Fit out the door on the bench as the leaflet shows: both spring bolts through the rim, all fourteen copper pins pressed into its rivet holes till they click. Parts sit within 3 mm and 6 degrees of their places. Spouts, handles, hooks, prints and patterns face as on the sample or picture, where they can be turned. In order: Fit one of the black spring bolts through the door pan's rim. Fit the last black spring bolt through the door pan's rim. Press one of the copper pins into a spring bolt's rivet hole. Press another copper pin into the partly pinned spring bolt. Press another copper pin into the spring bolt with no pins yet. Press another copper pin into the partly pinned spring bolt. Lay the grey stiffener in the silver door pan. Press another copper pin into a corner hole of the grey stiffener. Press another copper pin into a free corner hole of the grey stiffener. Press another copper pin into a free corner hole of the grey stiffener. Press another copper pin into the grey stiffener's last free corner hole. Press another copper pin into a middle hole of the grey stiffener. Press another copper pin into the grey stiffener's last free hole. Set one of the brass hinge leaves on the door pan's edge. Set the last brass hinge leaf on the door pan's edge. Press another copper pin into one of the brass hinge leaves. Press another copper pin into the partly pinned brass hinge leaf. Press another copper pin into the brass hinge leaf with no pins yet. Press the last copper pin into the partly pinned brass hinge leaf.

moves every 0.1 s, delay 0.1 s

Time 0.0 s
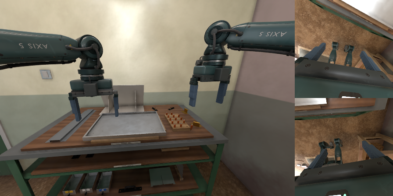C517 R553532336500600499596500526110e600497281 L457542330500600500596500527110e415499269 E484516

hold
R500498500 L500498500
R500493500e500493500 L500493500e500493500
R500485500e500485500 L500485500e500485500
R500479500e500479500 L500479500e500479500
R500474500e499477500 L500474500e501478500
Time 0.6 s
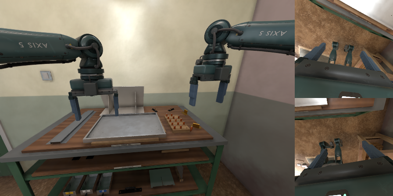C517 R553532336500600499596500526110e599497281 L457541330500600500596500527110e415499269 E484516

R500475500e499477500 L500475500e501478500
R500477500e499478500 L500477500e501478500
R500479500e500479500 L500479500e500479500
R500479500e500479500 L500479500e500479500
R500480500e500479500 L500480500e500479500
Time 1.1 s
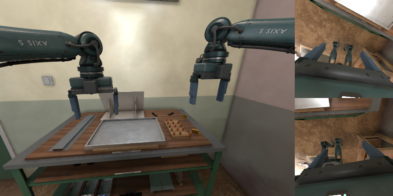C517 R553530336500600499596500526110e599497281 L457540330500600500596500527110e416499269 E484516

R500480500e500479500 L500480500e500479500
R500480500e501479500 L500480500e500479500
R500479500e501479500 L500479500e500479500
R500480500e501479500 L500480500e499479500
R500485500e502480500 L500485500e498480500
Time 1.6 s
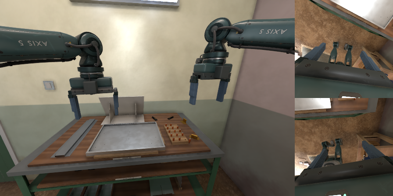C517 R553531336500600499596500526110e599498281 L457541330500600500596500527110e416500269 E484516

R500492500e502488500 L500492500e498487500
hold
hold
hold
hold
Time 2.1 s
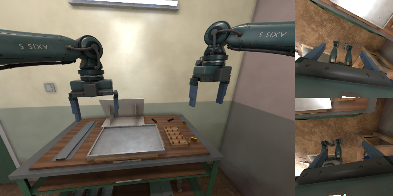C517 R553532336500600499596500526110e600497281 L457542330500600500596500527110e415499269 E484516

L493499491
L484499482
L474499470
L468500462
L465500458e462501462
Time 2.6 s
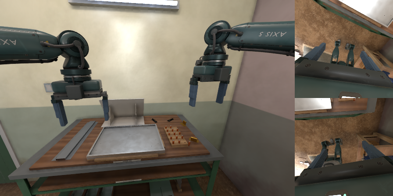C517 R553532336500600499596501526110e600497281 L447542319500600500596500527110e403499259 E484516

L464499457e464503459
L464499457e465508459
L463500457e467513460
L464500458e470516459
L465500459e474519461
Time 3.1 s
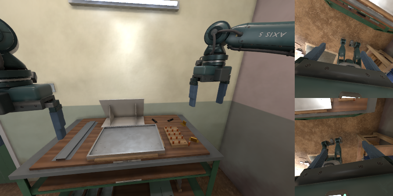C517 R553532336500600499596501526110e600497281 L428542296500600501596500527110e384504237 E484516

L472500467e480517469
L481500478
L490500489
hold
hold
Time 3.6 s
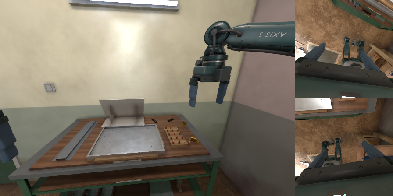C517 R553533336500600499596500526110e600497281 L419542286500600500596500527110e378511227 E484516

hold
hold
R500500500500501501500
R501501500500503503500
R502502501500505505500
R502503501500506506500e506503494
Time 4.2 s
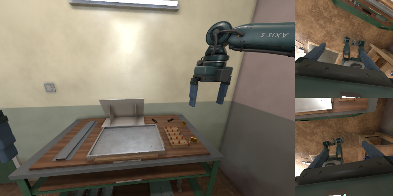C517 R553533336496600499597504522110e601498280 L419542286500600500596500527110e378510227 E484516

R501504501500508508500
R501505502500511510500e511505491
R502505503499513513500e513507490
R502505503499514515500e514509489
R501506504498516517500e516512489
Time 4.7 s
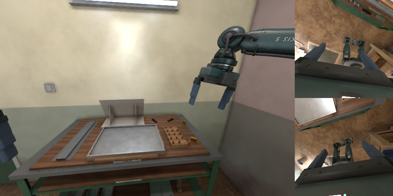C517 R554535338475597501597525502110e607501276 L419542286500600500596500527110e378510227 E484516

R500506505497518519500e517514489
R499505507496520521500e518516489
R498504508495521523500e519519489
R497503509493522525500e519522489
R496502510490523528500e518525490 L500500500
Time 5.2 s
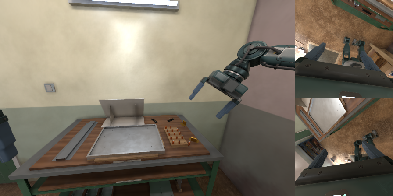C517 R553538341441580510573558465110e617511270 L419542286500600500596500527110e378510227 E484516

R495501513487523530500e518527491
R495499515485523532500e517529493
R494495518482524535500e516533495
R493488522479525539500e514536497
R494479527477525543500
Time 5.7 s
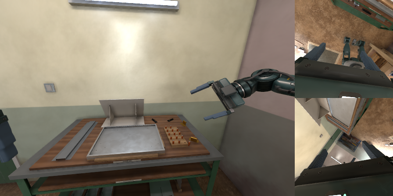C517 R550536350411537526505566425110e625527267 L419542286500600500596500527110e378510227 E484516

R497469530476523545500
R503459530476520545500e506530504
R509452530476518546500e503526507
R516447528477516546500e501523509
R522448526476513546500e500521509
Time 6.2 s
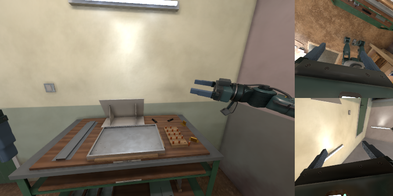C517 R553514366420480556442502418110e628543269 L419542286500600500596500527110e378510227 E484516

R526450522476510546500e499516511
R527457520475508547500
R526467518473505546500
R522479518471502545500e495512517
R518491518469500545500e493508518 Le500498500
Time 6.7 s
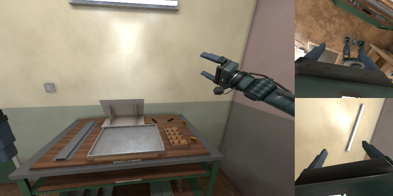C517 R566495377456462581467423446110e627550276 L419542286500600500596500527110e378510227 E484516

R511505519467498543500e492504519 Le501499500
R504520520464497541500e492503520
R497535520460498538500e491498520 Le501499500
R491548519457499534500e491494518 Le501499500
R487557515456501530500e490492518 Le501500500
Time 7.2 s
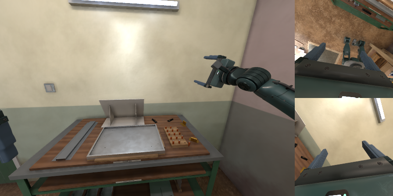C517 R567508387471500596536407511110e622550286 L419543286500600500596500527110e378510227 E484516

R485564510457503525500e489491516
R487564505459505519500e490489514
R490561500462507513500e491487512
R494557495465508509500e491489512
R497553492468509506500e492490510
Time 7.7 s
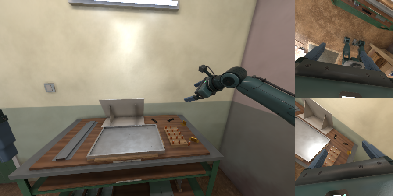C517 R561541388473556578566452558110e617545293 L419542286500600500596500527110e378510227 E484516

R501548489470510504500e492489509
R505542487473511502500e493488507
R507537486475511501500e494488505
R509532485477511500500e494488505
R510527484479512499500e493489506
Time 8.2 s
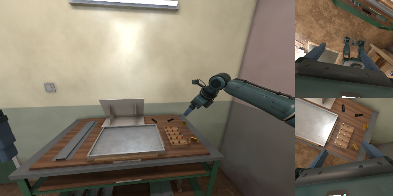C517 R564563381482587546579485559110e614539297 L419542286500600500596500527110e378510227 E484516

R512523484481512498500e494488504
R513518483482511498500e495489503
R513514484484511498500e496491502
R512511485486511498500e496491502
R511509486487510497500e496491501
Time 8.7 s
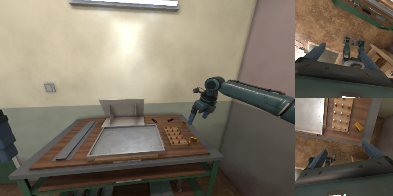C517 R571572371494598517591499541110e611534298 L419542286500600500596500527110e378510227 E484516

R511506487489509497500e497492500
R510504488491507498500e498494500
R509503490492506498500e498494500
R508502492493506498500e497494501
R505501494495505498500e498496500
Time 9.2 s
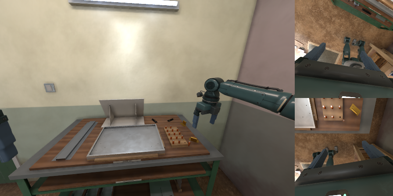C517 R575574366499600503595500530110e610530298 L419542286500600500596500527110e378510227 E484516

R504501495497503499500e499497500
R503500497498502500500
hold
R500500500
hold
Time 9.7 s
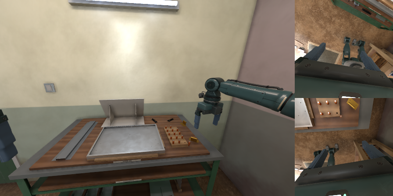C517 R577574364500600500596500527110e610529298 L419542286500600500596500527110e378510227 E484516

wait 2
E491510
E468535
E440566
E420588
E419589
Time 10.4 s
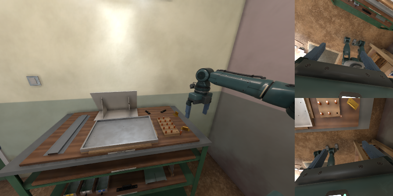C526 R556570374500600500591500541110e599526313 L412539273500600500591500541110e380506209 E476526

E439567
hold
hold
hold
hold
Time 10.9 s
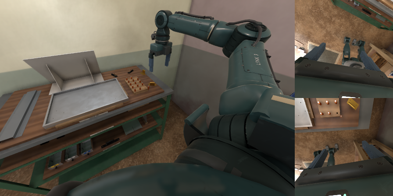C542 R517564385500600500578500562110e574520337 L403533251500600500578500563110e389501181 E461542

hold
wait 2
B501499502
B503495508
B506490515
B509486523
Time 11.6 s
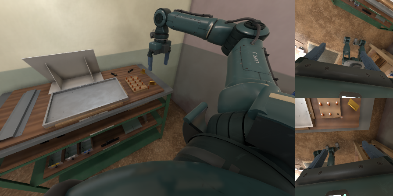C542 R517564385500600500578500563110e574520338 L403533251500600500578500563110e389501181 E461542

B512481531
B515477538
B518474544
B520471549
B522468553
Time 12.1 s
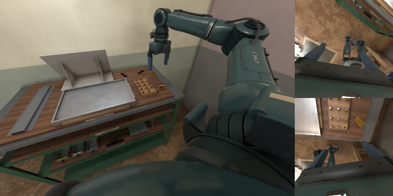C542 R517564385500600500578500563110e574520337 L403533251500600500578500563110e389501181 E461542

B523466557
B524464560
B525464561
B526463562
B525464561
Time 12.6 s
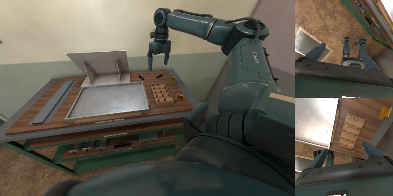C542 R517564385500600500578500563110e574520337 L403533251500600500578500563110e389501181 E461542

B524465560
B523466557
B522468553
B520471549
B518474544
